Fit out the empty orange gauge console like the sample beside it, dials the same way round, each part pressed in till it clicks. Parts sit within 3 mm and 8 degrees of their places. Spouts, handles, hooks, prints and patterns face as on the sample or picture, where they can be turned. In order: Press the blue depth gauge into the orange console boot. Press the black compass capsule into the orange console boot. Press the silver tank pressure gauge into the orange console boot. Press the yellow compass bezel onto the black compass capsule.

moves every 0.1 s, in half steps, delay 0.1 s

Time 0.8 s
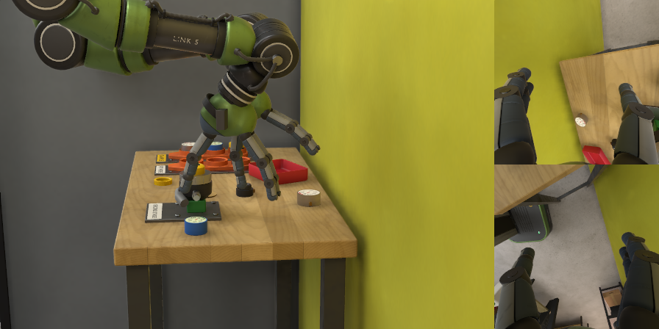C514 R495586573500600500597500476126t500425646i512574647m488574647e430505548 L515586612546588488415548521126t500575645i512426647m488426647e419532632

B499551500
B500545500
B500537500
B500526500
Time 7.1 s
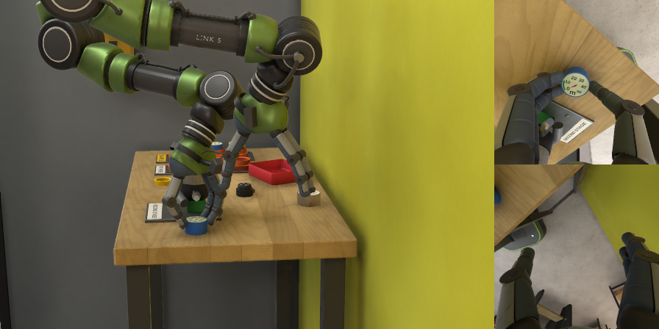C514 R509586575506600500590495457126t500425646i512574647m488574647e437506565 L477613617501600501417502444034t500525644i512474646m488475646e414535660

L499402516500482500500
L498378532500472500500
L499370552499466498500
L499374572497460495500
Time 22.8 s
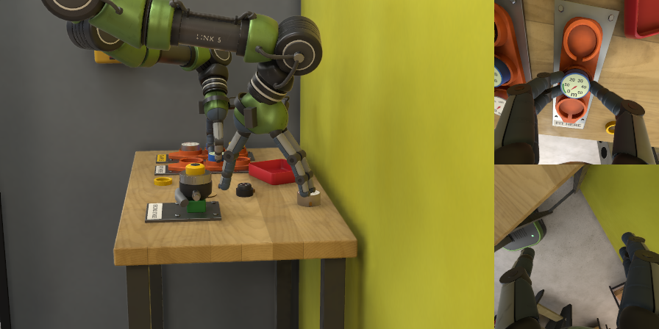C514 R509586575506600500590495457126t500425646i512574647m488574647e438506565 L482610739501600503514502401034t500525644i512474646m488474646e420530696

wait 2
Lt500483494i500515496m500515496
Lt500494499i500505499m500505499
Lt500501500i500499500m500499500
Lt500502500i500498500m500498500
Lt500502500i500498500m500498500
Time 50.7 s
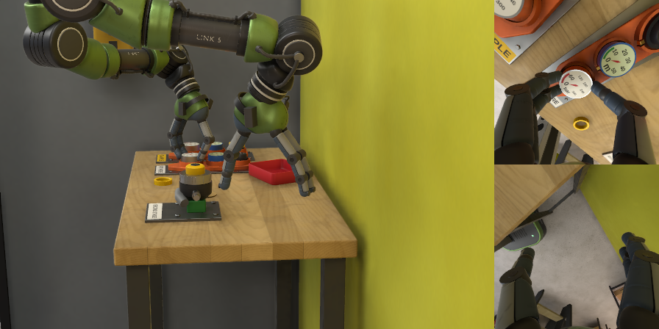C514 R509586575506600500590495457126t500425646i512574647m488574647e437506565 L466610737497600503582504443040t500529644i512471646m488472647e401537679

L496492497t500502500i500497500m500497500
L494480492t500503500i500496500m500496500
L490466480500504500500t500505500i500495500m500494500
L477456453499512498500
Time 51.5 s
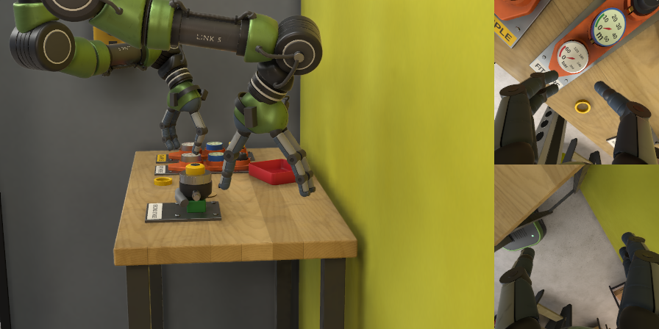C514 R509586575506600500590495457126t500425646i512574647m488574647e437506565 L462603727498600503576503436054t500536645i512465646m488465647e395538671

L448526392497532499500
L460536417497526499500
L473536444497520499500
L486526471
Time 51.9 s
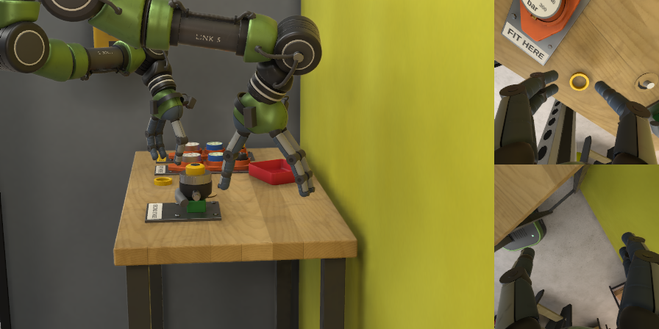C514 R508586575506600500590495457126t500425646i512574647m488574647e438506565 L454606710499600502564502423055t500537646i512465646m488465647e385537660

L491514486
L496506495
hold
hold
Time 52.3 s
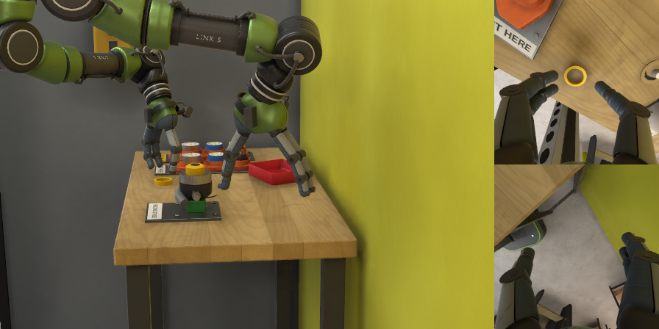C514 R509586575506600500590495457126t500425646i512574647m488574647e438506565 L453609706500600501560501420055t500537646i512465646m488465647e383537658

hold
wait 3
L497518499t500495500i500505500m500505500
L497534499
L497540499497500499500t500495500i500505500m500505500
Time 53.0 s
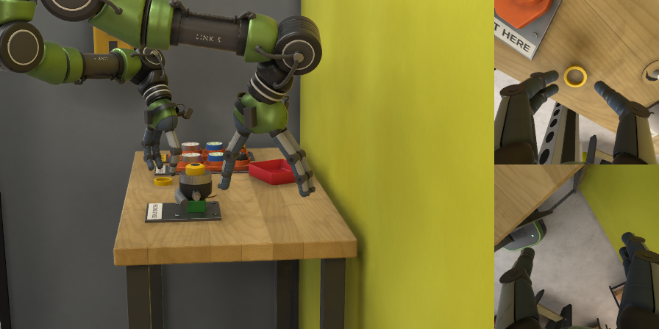C514 R508586575506600500590495457126t500425646i512574647m488574647e438506565 L453611706500600501560501420051t500535646i512467647m488466647e384537659

L497536499t500494500i500505500m500505500
L497524499t500494500i500505500m500506500
L497514499500500500500t500494500i500505500m500506500
Lt500494500i500505500m500506500
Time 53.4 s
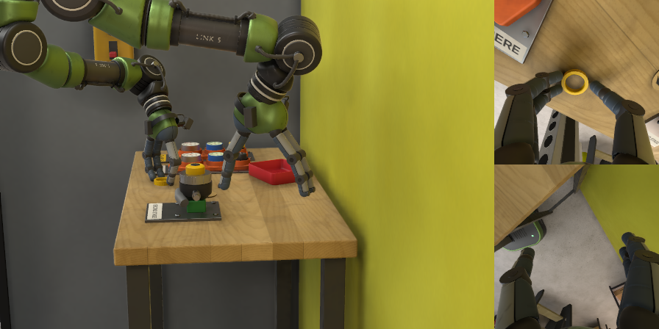C514 R509586575506600500590495457126t500425646i512574647m488574647e438506565 L453616706500600499560499420039t500528646i512472647m488472647e385537660

Lt500494500i500505500m500506500
Lt500498500i500501500m500501500
Lt500489497i500507498m500507498
Lt500480492i500514495m500514495
Lt500474489i500519493m500520493
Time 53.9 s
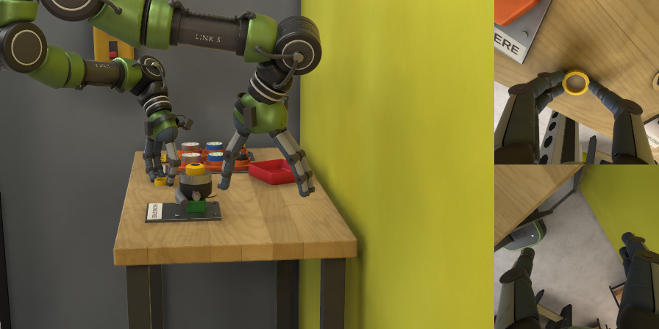C514 R508586575506600500590495457126t500425646i512574647m488574647e438506565 L453616706500600499560500420035t500526646i512474647m488474647e385537660

L498500501
L504484503i500520494m500520494
L512464510
L535442527
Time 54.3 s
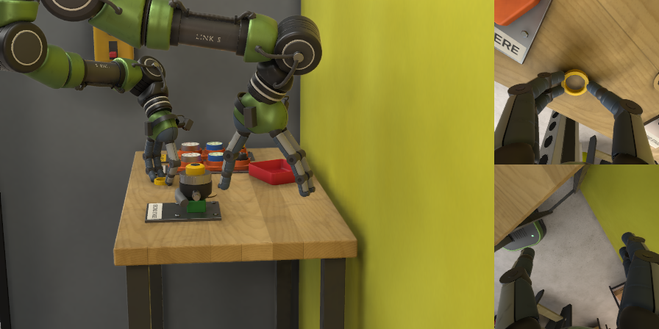C514 R508586575506600500590494457126t500425646i512574647m488574647e438506565 L453616706500600500560500420032t500524645i512475646m488475646e385537660

L557430544
L581432561503500501500
L592440571
L601452575
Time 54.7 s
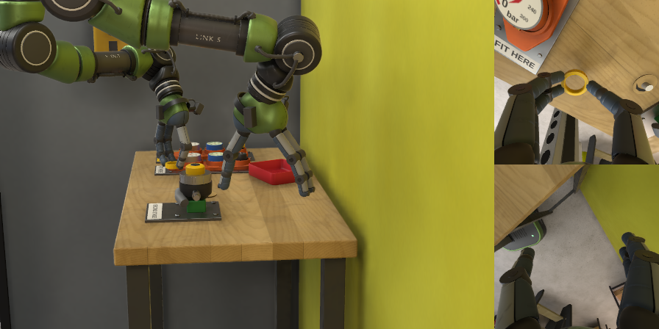C514 R508586575506600500590494457126t500425646i512574647m488574647e438506565 L460607712500600500560500420032t500523645i512475646m488475647e390538665

L606460580503500501500
L608470581
L608480581503500501500
L605492578503500501500
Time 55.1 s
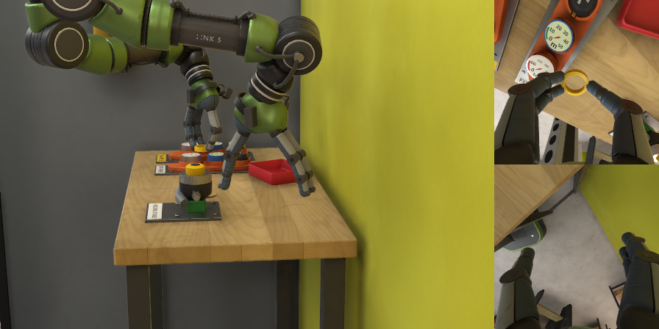C514 R509586575506600500590494457126t500425646i512574647m488574647e437506565 L477600725499600501560502420032t500523645i512475646m488475647e404537679

L598504573
L575516557
L550522538
L526518521502500499500
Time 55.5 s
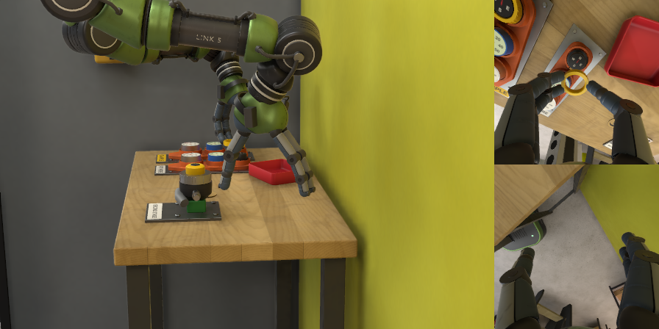C514 R509586575506600500590494457126t500425646i512574647m488574647e437506565 L493601737498600502560503420032t500523645i512475646m488475647e420531693

L511510508
hold
hold
hold
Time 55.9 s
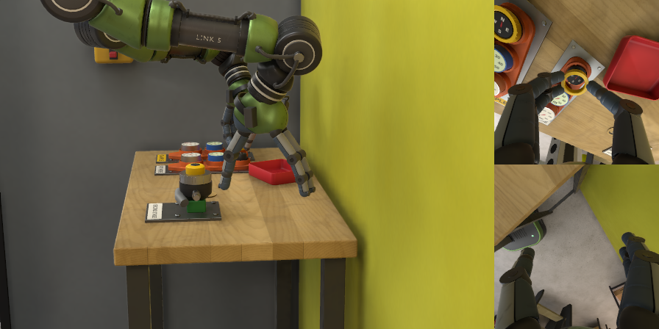C514 R509586575506600500590495457126t500425646i512574647m488574647e437506564 L497603740498600502560503420032t500523645i512475646m488475647e424529696

hold
Lt500478492i500521493m500521493
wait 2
L496502497502500499500
L496510497503500496500
L496518497
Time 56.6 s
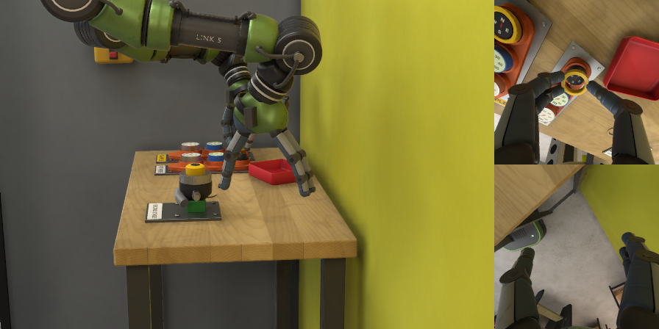C514 R509586575506600500590495457126t500425646i512574647m488574647e437506565 L497604740498600503560503420032t500523645i512475646m488475647e424529696

L496526497503500496500
L497528499
L497530499
L499530498
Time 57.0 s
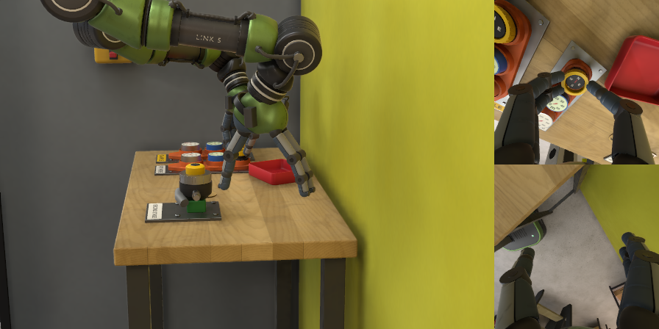C514 R509586575506600500590495457126t500425646i512574647m488574647e437506565 L497608740500600504560504420032t500523645i512475646m488475647e423529696

L499530498
L496530497
L496522497
L496508497t500476490i500519494m500520494
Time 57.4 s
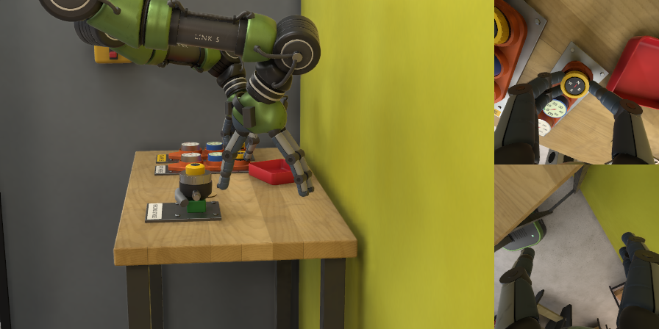C514 R508586575506600500590494457126t500425646i512574647m488574647e437506565 L497610740500600505560504420031t500524645i512475646m488475646e425528697

L496496497
L496488497
L496482497
hold
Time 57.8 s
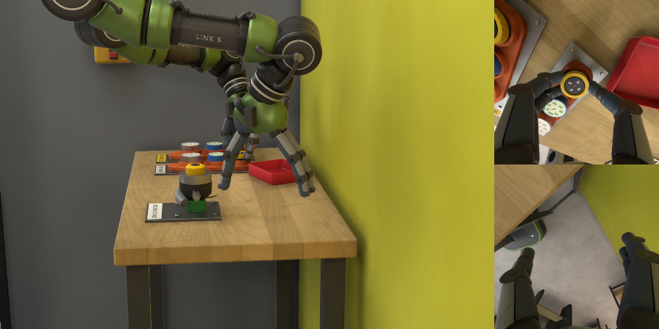C514 R509586575506600500590495457126t500425646i512574647m488574647e438506565 L497610740500600505560504420031t500523644i512475646m488475646e424529696

hold
hold
hold
hold
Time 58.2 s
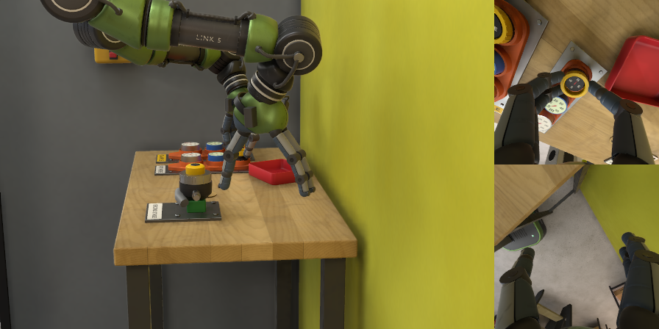C514 R508586575506600500590495457126t500425646i512574647m488574647e437506565 L497608739500600504560504420032t500523644i512475646m488475646e423529696

hold
L498494501
L497488499
L497480499
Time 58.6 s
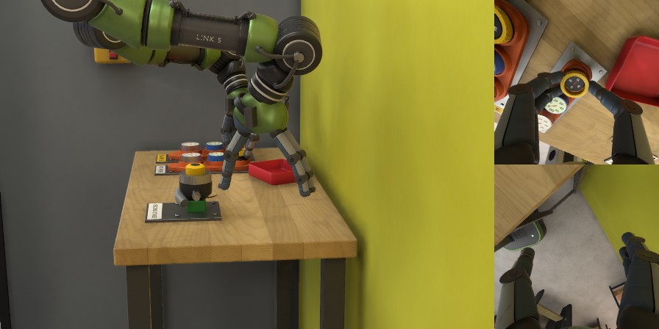C514 R509586575506600500590495457126t500425646i512574647m488574647e437506565 L497608740500600504560504420032t500523644i512475646m488475646e423529696

L496476497
L497476499
L497482499
L499488498
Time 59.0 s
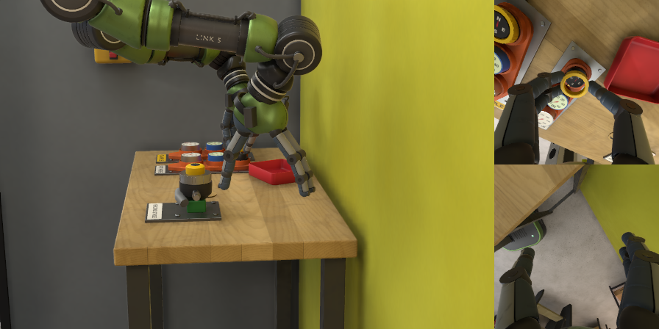C514 R508586575506600500590495457126t500425646i512574647m488574647e437506565 L497605740500600504560504420032t500523644i512475646m488475646e423530695

hold
hold
hold
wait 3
L497506499503500501500
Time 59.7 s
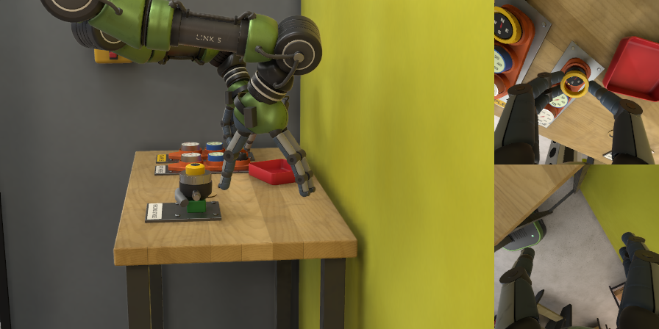C514 R509586575506600500590495457126t500425646i512574647m488574647e437506565 L497604740500600504560504420032t500523644i512475646m488475646e422530695

L497516499504500500500t500477491
L496524497504500500500
L496528497
L497530499
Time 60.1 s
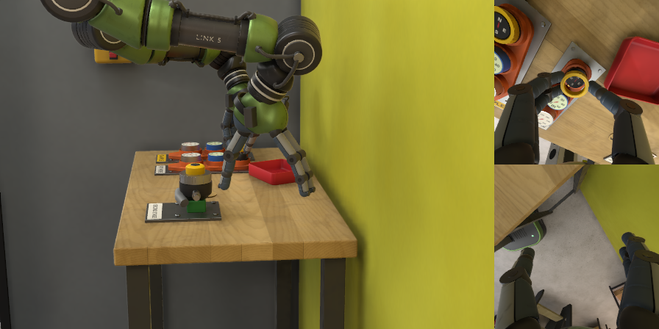C514 R509586575506600500590495457126t500425646i512574647m488574647e437506565 L497606740500600506560505420032t500523644i512475646m488475646e423530695

L497532499
L497532499
L497532499
L495532498
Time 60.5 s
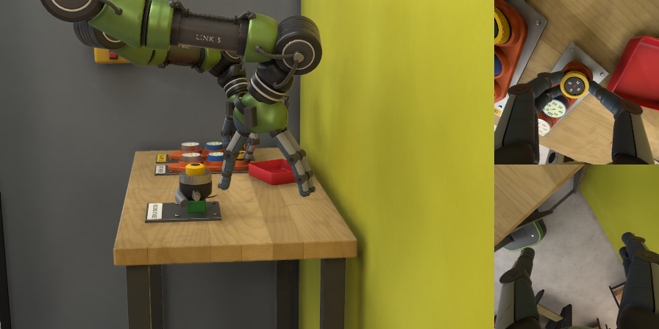C514 R508586575506600500590494457126t500425646i512574647m488574647e437506565 L497610740500600507560505421031t500523644i512475646m488475646e424529696

L495528498
L496518497
L496504497
L496498497
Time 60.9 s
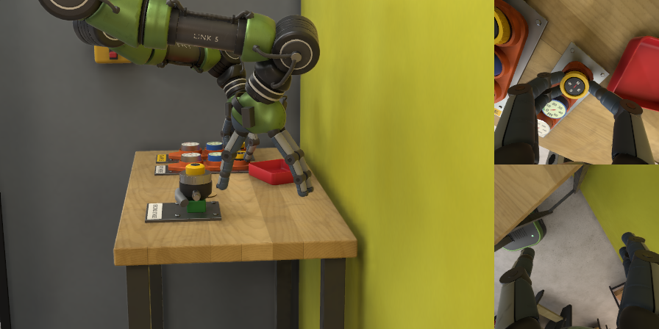C514 R508586574506600500590494457126t500425646i512574647m488574647e438506565 L497611740500600508560506421031t500523644i512475646m488475645e424528696

L495496498
L495494498
hold
hold
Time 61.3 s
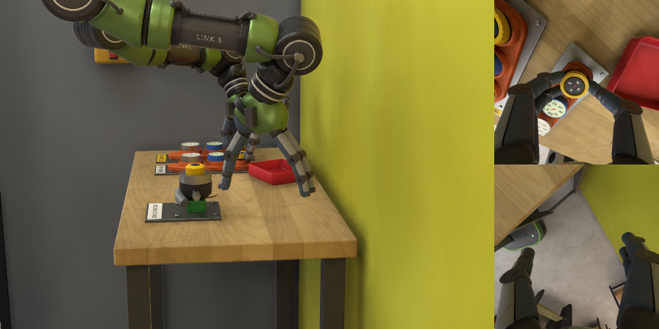C514 R509586575506600500590495457126t500425646i512574647m488574647e438506565 L497610740499600507560506421031t500523644i512475646m488474646e423529695

hold
hold
L497496499
L497494499
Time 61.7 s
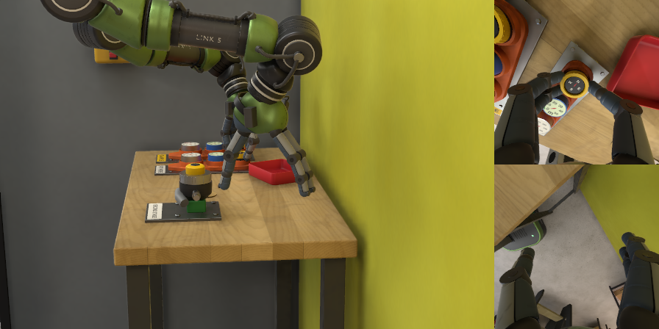C514 R509586575506600500590495457126t500425646i512574647m488574647e437506565 L497610739500600506560505420032t500523644i512474646m488474646e423529695

hold
hold
L497496499
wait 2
L499490498
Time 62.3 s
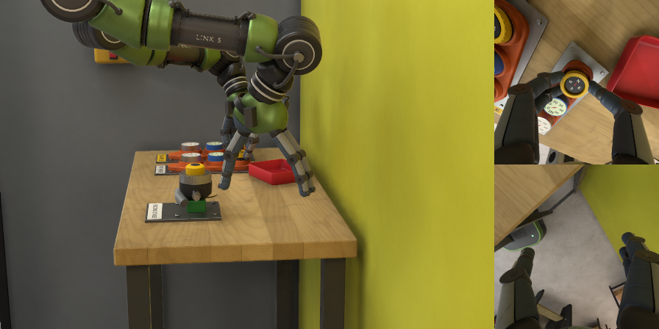C514 R509586575506600500590495457126t500425646i512574647m488574647e437506565 L497609740500600506560505420032t500523644i512475646m488474646e423529695

L499484498
L497478499
L496476497
hold
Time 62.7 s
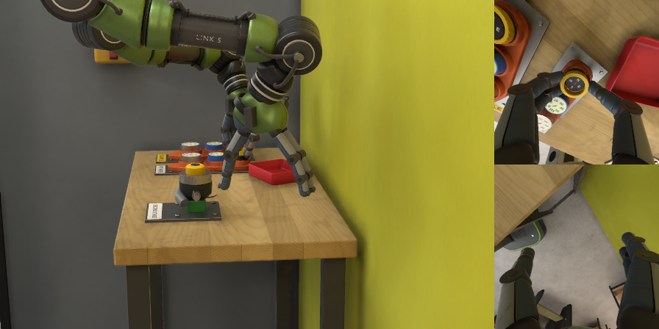C514 R509586575506600500590495457126t500425646i512574647m488574647e437506565 L497608740500600507560505420032t500523644i512474646m488474646e423530695

L497494499
L497506499
L497514499
L497518499
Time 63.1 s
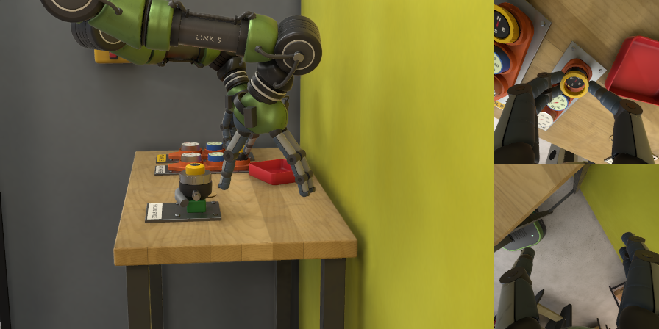C514 R509586575506600500590495457126t500425646i512574647m488574647e437506565 L497606740500600506560505420032t500523644i512474646m488474646e422530695

L497518499
hold
hold
hold
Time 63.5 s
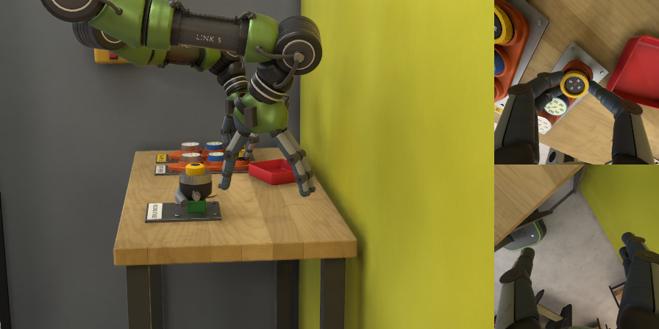C514 R509586575506600500590494457126t500425646i512574647m488574647e437506565 L497609740499600506560505420032t500523644i512475646m488474646e423529695

hold
Lt500483494i500515496m500516496
Lt500494498i500505499m500505499
Lt500501500i500499500m500499500
Lt500502500i500498500m500498500
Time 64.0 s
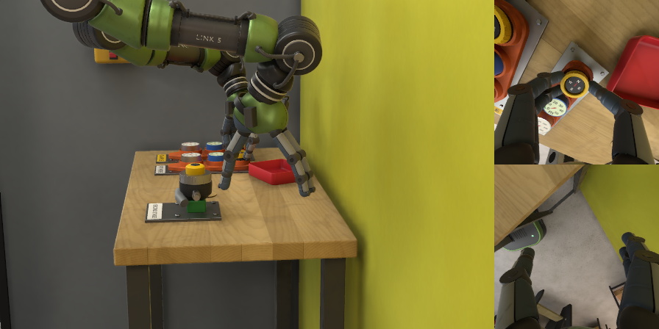C514 R509586575506600500590495457126t500425646i512574647m488574647e437506565 L497610740500600506560505420033t500524644i512474646m488474646e423529695

Lt500503500i500497500m500497500
Lt500503500i500496500m500496500
hold
Lt500503500i500499500m500499500
